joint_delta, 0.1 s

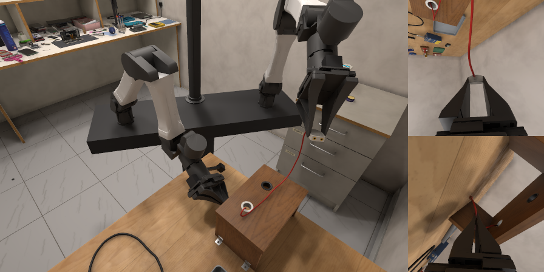R joints 34 42 128 -60 103 63, 499 -4 49, 89 33 -32, 7 58 81, 1. L joints 17 11 81 25 86 -2, 547 137 336, 82 -33 -46, 38 93 0, 25. Camera 842 -162 622, -74 17 -65, 22 98 1

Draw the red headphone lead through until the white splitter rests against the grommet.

R476448578495442438499 L527541489513540524498
